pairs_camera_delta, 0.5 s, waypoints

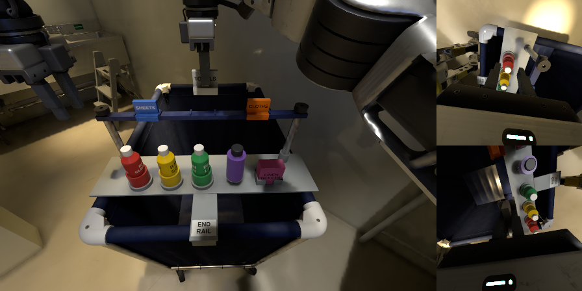R -31 -162 418, 0 75 67, 1 67 -75, 11. L -305 -77 355, 0 74 67, 0 -67 74, 36. Base. Head 0 42. Camera 486, 0 -74 -67

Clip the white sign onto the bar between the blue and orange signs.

R: position x=+1 y=-1 z=-1 rotation rx=+0.0 ry=+0.4 rz=+0.3 grip=-11 | L: position x=+2 y=-1 z=+1 rotation rx=+0.0 ry=+0.0 rz=+0.1 | base forward=+0 left=+0 turn_left=+2.3
